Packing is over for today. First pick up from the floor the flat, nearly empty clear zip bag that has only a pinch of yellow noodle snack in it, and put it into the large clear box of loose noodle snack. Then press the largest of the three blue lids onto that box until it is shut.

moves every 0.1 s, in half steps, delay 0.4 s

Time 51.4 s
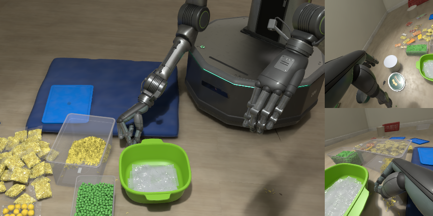C538 R487770538512575435402500481000t517546647i521560649m508552585r488549576l474547569e544687640 L575660456500600500568500574114t518513647i525376648m505375649r485375645l467377622e654657502

Rm500500501
Rt500505499m500500501
Rm500500499r500500499l501500499
hold
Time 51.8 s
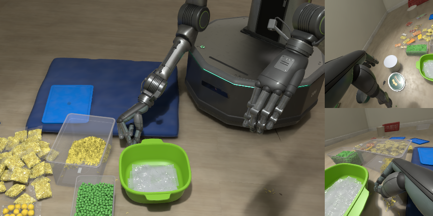C538 R487770538512575435402500481000t517546648i521559649m508552583r489549574l474548567e544687640 L575660456500600500568500574114t518513647i525376648m505375649r485375645l467377622e654657502

Rt501504498i500502500
hold
Ri500502500
Ri500502500
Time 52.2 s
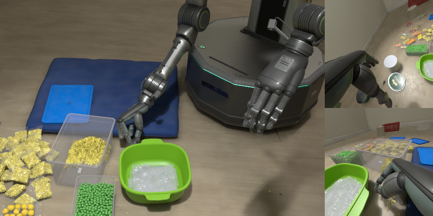C538 R487770538512575435402500481000t517546647i521559649m508552583r489549574l474548567e544687640 L575660456500600500568500574114t518513647i525376648m505375649r485375645l467377622e654657502

Ri500502500
Rr499501499
Rt500504499
hold
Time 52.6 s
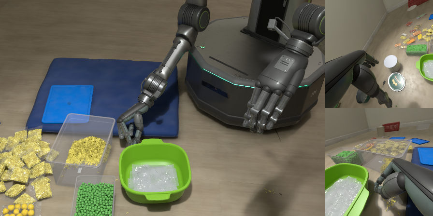C538 R487770538512575435402500481000t517546647i521559649m508552582r489548573l475548566e544687640 L575660456500600500568500574114t518513647i525376648m505375649r485375645l467377622e654657502

Ri500503500m500500499
Ri500503500
Ri500503500
Ri500503500
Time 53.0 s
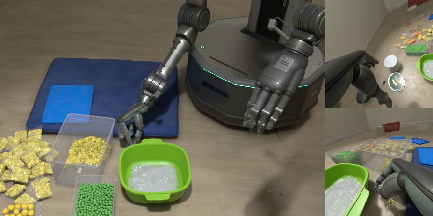C538 R487770538512575435402500481000t517545647i522559649m508552582r488549572l475548566e544687640 L575660456500600500568500574114t518513647i525376648m505375649r485375645l467377622e654657502

Ri500503500
Ri500503500
Ri500503500
Ri500503500
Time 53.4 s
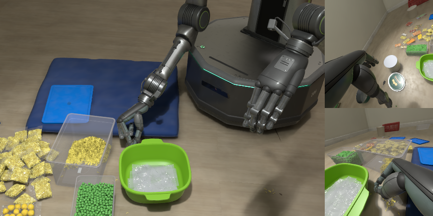C538 R487770538512575435402500481000t517545647i522559649m508552581r488549572l475548566e544687640 L575660456500600500568500574114t518513647i525376648m505375649r485375645l467377622e654657502

Ri500503500
Ri500503500
Ri500503500
Ri500503500
